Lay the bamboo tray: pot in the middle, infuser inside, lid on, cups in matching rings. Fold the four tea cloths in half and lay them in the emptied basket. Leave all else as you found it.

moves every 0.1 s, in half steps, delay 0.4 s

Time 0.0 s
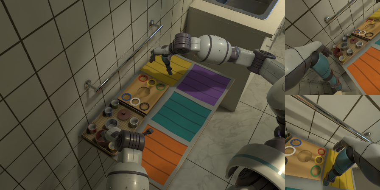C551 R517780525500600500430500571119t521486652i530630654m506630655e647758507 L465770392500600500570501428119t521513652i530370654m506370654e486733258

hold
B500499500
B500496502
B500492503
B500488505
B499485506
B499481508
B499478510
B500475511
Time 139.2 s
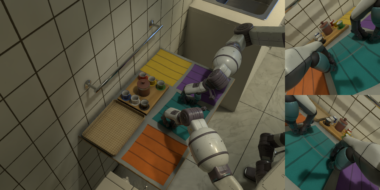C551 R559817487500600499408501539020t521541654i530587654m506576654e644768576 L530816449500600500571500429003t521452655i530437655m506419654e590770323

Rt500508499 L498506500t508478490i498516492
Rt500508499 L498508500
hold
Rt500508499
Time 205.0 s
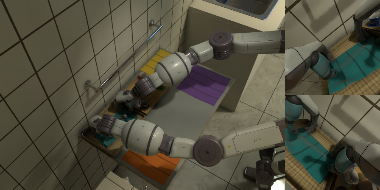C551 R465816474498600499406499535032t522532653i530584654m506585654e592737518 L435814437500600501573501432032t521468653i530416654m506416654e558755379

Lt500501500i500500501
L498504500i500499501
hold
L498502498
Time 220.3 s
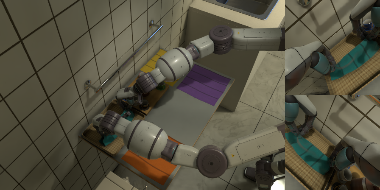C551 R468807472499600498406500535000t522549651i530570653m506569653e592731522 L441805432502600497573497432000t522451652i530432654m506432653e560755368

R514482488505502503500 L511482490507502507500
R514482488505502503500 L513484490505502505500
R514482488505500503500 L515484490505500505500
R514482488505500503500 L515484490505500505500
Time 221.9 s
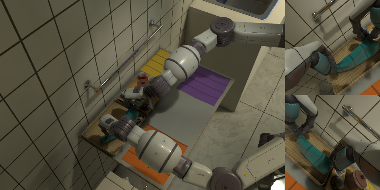C551 R477796465489599508407487535000t522549651i530570653m506569653e592724528 L450794426489599508572514432000t522451652i530432654m506432653e570761347

hold
hold
hold
hold
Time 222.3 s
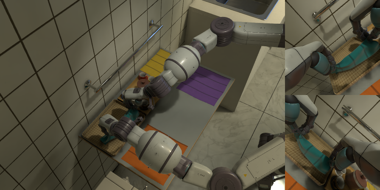C551 R477796465488599508407486535000t522549651i530570653m506569653e593724529 L450794426489599508572514432000t522451652i530432654m506432653e569761347

R498496500 L498494500
R496494499500500502500 L496488501500502502500
R494488499503500504500 L494480501503502504500e497490494
R494486499503500504500 L492476501503500504500
R493484497503500504500 L490472501503500506500
R491484497503500504500 L490470503503500506500
R492484499503500506500 L490468503503500506500
R490484499503500506500 L488468504503500506500
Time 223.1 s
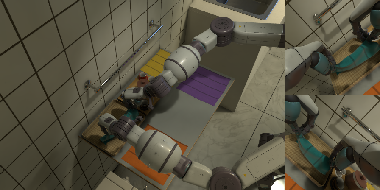C551 R476794465487599509408485535000t522549651i530570653m506569653e592723528 L449792427487599509571515431000t522451652i530432654m506432653e569759346

R490484499505500503500 L488470504503500504500
R490484498505500503500 L488472504505500503500
R490484498505500505500 L486472504505500505500
R490486499503500508500 L486472504505500507500
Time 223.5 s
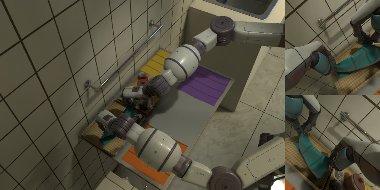C551 R474791464484598510408481535000t522549651i530570653m506569653e592722527 L447785427484598511571519432000t522451652i530432654m506432653e568758346

R490484499503500508500 L484470504505500509500
R490486498505500507500 L484472504505500509500
R487484496505500507500 L484474504505500507500
R487486496505500507500 L484474504505500507500
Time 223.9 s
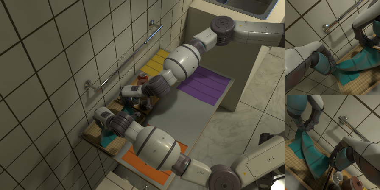C551 R472787464481597513409477534000t522549651i530570653m506569653e591720526 L444779428480597513570523432000t522451652i530432654m506432653e567756347

R488486498505500505500 L486474504505500507500
R490488499503500506500 L486476504503500508500
R492488499503500506500 L488480502503500506500
R494492499503500504500 L492486503503500504500
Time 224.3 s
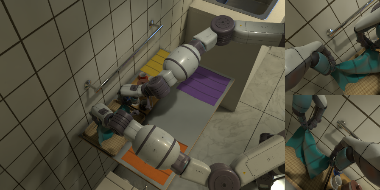C551 R469784464475596516410471533000t522549651i530570653m506569653e591718524 L440773429475595517568530433000t522451652i530432654m506432653e566756348

R496494499 L494490503
R496496501502500502500 L496494503502500502500
R498498500
L500500500
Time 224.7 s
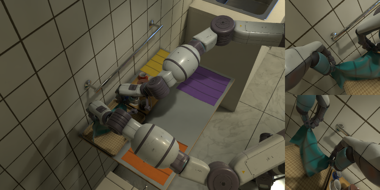C551 R467781463472594519411467532000t522549651i530570653m506569653e590717522 L437767430470593520566535434000t522451652i530432654m506432653e565755349

hold
hold
hold
hold
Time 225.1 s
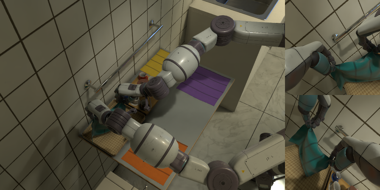C551 R466780463470593520412465532000t522549651i530570653m506569653e590717522 L436766430469593521566537435000t522451652i530432654m506432653e565755350

hold
hold
hold
hold
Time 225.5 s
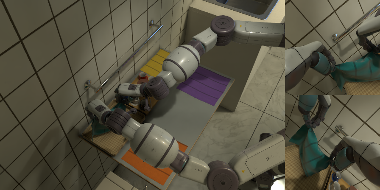C551 R466780463470593520412465532000t522549651i530570653m506569653e590717522 L436766430469593521566537435000t522451652i530432654m506432653e565755350

hold
hold
hold
R504488501498502500500 L506498497
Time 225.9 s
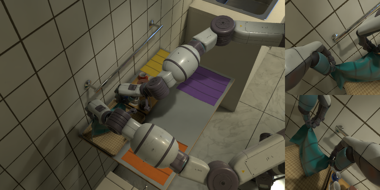C551 R466780463470593520412465532000t522549651i530570653m506569653e590717522 L436766430469593521566537435000t522451652i530432654m506432653e565755350

R510474502 L513496494498500498500
R521458503498502498500 L525494488497500496500
R531448502 L536494485497500496500e515494463
R540446498497502496500 L547494479497500496500
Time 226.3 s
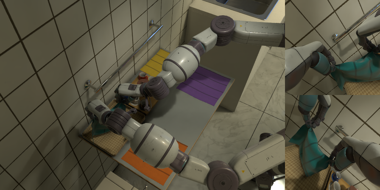C551 R466780463470593520412465532000t522549651i530570653m506569653e590717522 L436766430469593521566537435000t522451652i530432654m506432653e565755350

R549448491497502496500e511474531 L555492478497500494500
R557460487495500493500 L561494475495500493500
R560468485495500491500 L563494474495500491500
R564476482495502491500 L565492476495500491500
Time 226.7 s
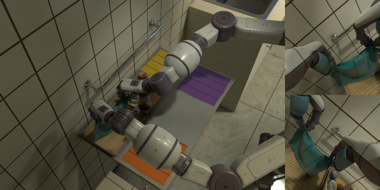C551 R470772464471594519412466534000t522549651i530570653m506569653e591712526 L441765428471594520567535434000t522451652i530432654m506432653e567754345

R567486476495500491500 L567496476495502493500
R567490476497500492500 L567496476497502492500
R567492478497500492500 L567496476497500492500
R567492478497500492500 L567494478497500492500
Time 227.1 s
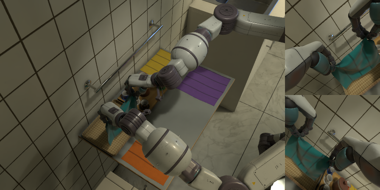C551 R480764462474595517411470535000t522549651i530570653m506569653e593707533 L452764424473595517568531433000t522451652i530432654m506432653e573754334

R570494479497500490500 L568494480497500492500
R570492483495502493500 L570496483495500491500e528476455
R571494487495502493500 L571496489495502491500
R572496495497500492500 L572496495497502492500
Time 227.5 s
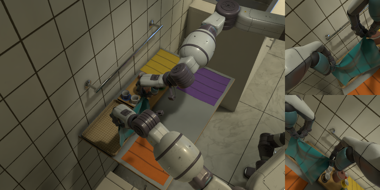C551 R495761457478597514410475536000t522549651i530570653m506569653e595704538 L467763419478597514569525432000t522451652i530432654m506432653e580752323

R573498501497500490500e515502530 L571498502497500492500
R572498509497500492500e517504534 L570498508495500493500
R571498516497500492500e519504536 L571498514497500492500
R570500520497500492500 L570498520497500494500
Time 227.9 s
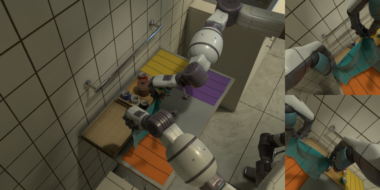C551 R512759453483598510409480537000t522549651i530569653m506569653e597703542 L484762415483598510570519432000t522451652i530432654m506432653e586748313

R568500522497500492500 L568500524497500494500
R567502526497500492500 L567500526497500492500
R567502526497500492500 L567498526495500493500
R569502526497500492500 L567500528495502495500
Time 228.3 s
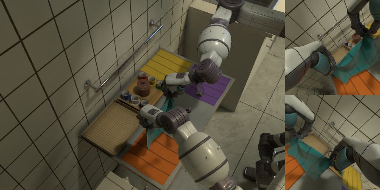C551 R527758455487599508408485537000t522549651i530569653m506569653e601703549 L500762416487599508571515431000t522451652i530432654m506432653e591745307

R569500528497502492500 L567500528497502494500
R569500526497502492500i500494498 L567500526497500492500
R568502524497500492500 L566500524497500492500
R568504524497500492500 L568502524495500493500
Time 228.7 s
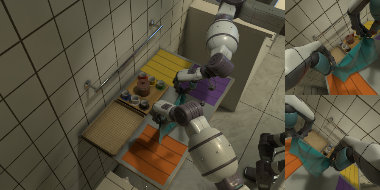C551 R542758460491599505408490537000t522549651i530569653m506569653e606704558 L515762422491599505572510431000t522451652i530432654m506432653e593744306

R568504522497500492500 L570504522495500493500
R569506518497500494500 L569504518
R571508514497500496500e524486523 L569506514
R568510508499500496500e519464517 L568508508498502498500e505496493
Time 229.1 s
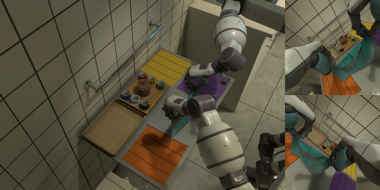C551 R557758466495600503407494538000t522549651i530569653m506569653e613704567 L530762428495600503572506431000t522451652i530432654m506432653e592745307

R563510505e514472510 L563510505497502496500e505492491
R553510502499500496500e509490509 L551510503
R540510500e504484501 L541510502
R526506500e501472496 L526506500
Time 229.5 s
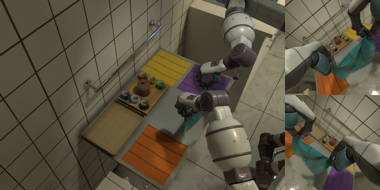C551 R572759470498600500407498538000t522549651i530569653m506569653e619704574 L545763432498600501572502431000t522451652i530432654m506432653e592746307

R516502500e501472496 L516502500
R508500499e502482498 L508502499
Re499494496
R500502500
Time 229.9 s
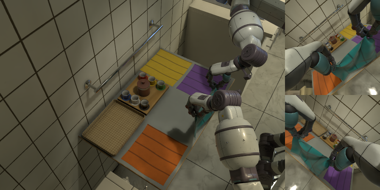C551 R584762471499600500407500537000t522549651i530569653m506569653e621700576 L556765433499600500572501430000t522451652i530432654m506432653e593745305

hold
L500498500
hold
hold
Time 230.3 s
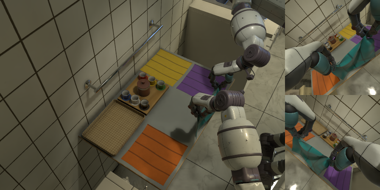C551 R586762471500600500407500538000t522549651i530569653m506569653e621695575 L559765432499600500572501430000t522451652i530432654m506432653e594745305

hold
L500500500
hold
hold
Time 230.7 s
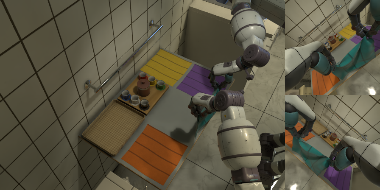C551 R586762471500600500407500537000t522549651i530569653m506569653e621696575 L559766432500600500572500430000t522451652i530432654m506432653e594745305

hold
hold
hold
hold
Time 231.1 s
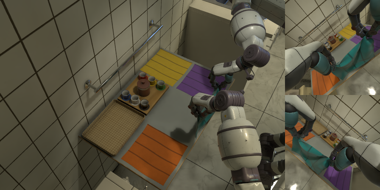C551 R586762471500600500407500538000t522549651i530569653m506569653e621696575 L559766432500600500572500430000t522451652i530432654m506432653e594745305

hold
hold
hold
hold
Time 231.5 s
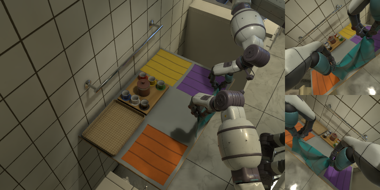C551 R586762471500600500407500537000t522549651i530569653m506569653e621696575 L559766432500600500572500430000t522451652i530432654m506432653e594745305

hold
R505502495498500498500 L505502495497498496500
R513506492497500494500 L511508492495498495500
R520514487495500491500 L518514487495500491500
R526520482492500487500 L522520483492500487500
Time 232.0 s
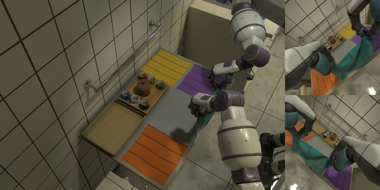C551 R586762471500600500407500538000t522549651i530569653m506569653e621696575 L559766432500600500572500430000t522451652i530432654m506432653e594745305

R526526482492500487500 L522528483492500487500
R520534487492500489500 L518536485492500489500
R513540492 L513542490
R506544497 L507544495
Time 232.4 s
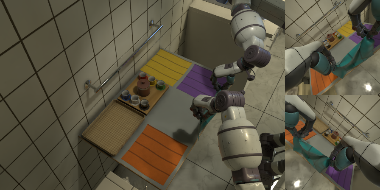C551 R590764468505600497407506537000t522549651i530569653m506569653e621697575 L562768430505600497572494431000t522451652i530432654m506432653e594744304

R498544502e500522500 L500546500
R489542508502500502500 L491544505502500502500
R480536515505500507500 L484538513505500505500
R474530518505500509500 L478532515505500509500
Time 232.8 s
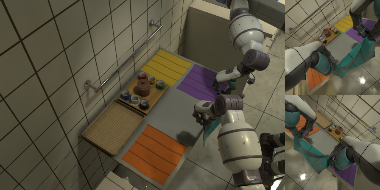C551 R594772466511599492408513537000t522549651i530569653m506569653e620704575 L566776427511599493571487431000t522451652i530432654m506432653e596745303

R467520523506500511500 L472522518506500511500
R465516525506500511500 L470516519508500511500
R465512525505500509500 L471514521508500511500
R465512523507500509500 L471514521508500511500
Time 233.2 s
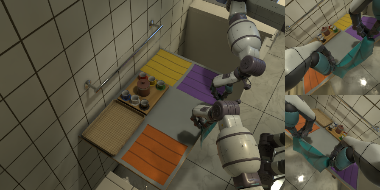C551 R591780468508600495408510537000t522549651i530569653m506569653e620708575 L563785429509599494572490431000t522451652i530432654m506432653e599748302

R463514524508500511500 L469516521505500509500
R465518525506500511500 L471516521505500509500
R467520525506500511500 L471518521508500511500
R467520523508500511500 L472518518508498513500
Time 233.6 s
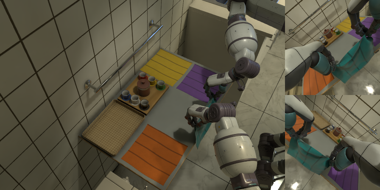C551 R584783472502600498407503537000t522549651i530569653m506569653e621709577 L557788433502600499572497431000t522451652i530432654m506432653e599752304

R467522521508500511500 L472520518508498513500
R469524521508500511500 L472520518508500513500
R469526523508500513500 L472522518508500511500
R469526523508500513500 L472520518508500511500e505516505
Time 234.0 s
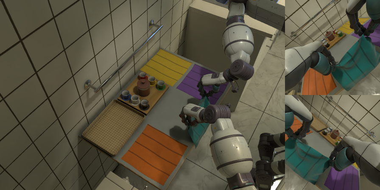C551 R575788478494600504407493537000t522549651i530569653m506569653e623711578 L549792438494600504572507431000t522451652i530432654m506432653e598757307

R471526523508500513500 L474522518510500513500
R469524523508500513500 L474520518510500513500
R469524521508500511500 L474522518508500513500
R471526521508500511500 L474520518508500513500
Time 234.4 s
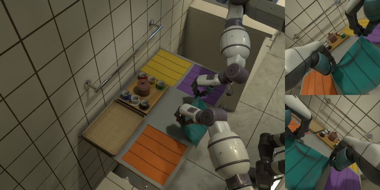C551 R567793483485598510408483536000t522549651i530569653m506569653e622713578 L543796442486599509571516432000t522451652i530432654m506432653e600762309

R471530521508500513500 L474520518508500513500
R471530521508500513500e490508489 L474518518508500513500
R472526518508500513500e479484479 L476520516508500513500
R474524516508500511500e464450465 L478516515508500511500
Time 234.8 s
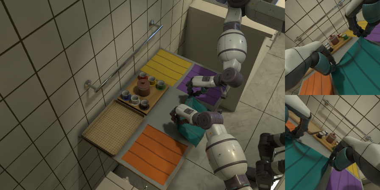C551 R560798488477596516410473535000t522549651i530569653m506569653e622715577 L537800446477596515569527433000t522451652i530432654m506432653e601766310

R477520511505500509500e459436458 L481514511507500509500
R481514511505500507500e461440453 L485510508507500509500
R489512510505500505500e473460468 L491508505
R493506507e485476480 L495504505503500504500
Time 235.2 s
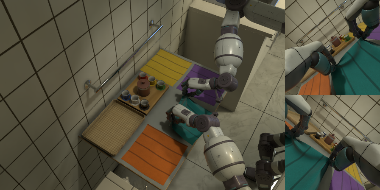C551 R554804493469593521413463533000t522549651i530569653m506569653e620716575 L531804450469593520566537435000t522451652i530432654m506432653e603773313

Re492488487
hold
hold
hold
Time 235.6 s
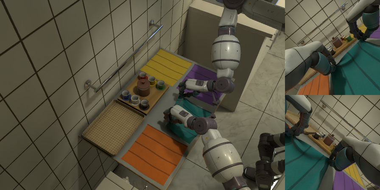C551 R550807495464590524415457532000t522549651i530569653m506569653e612705566 L528806452464590524564542436000t522451652i530432654m506432653e605777315

hold
R500498500502500502500e492490489 L496496503500500502500
R498496500503500506500e485478478 L495492505503500506500
R496494501505500507500e476464463 L491488505505500509500
R494492501507500509500e471456452 L489486506508500511500
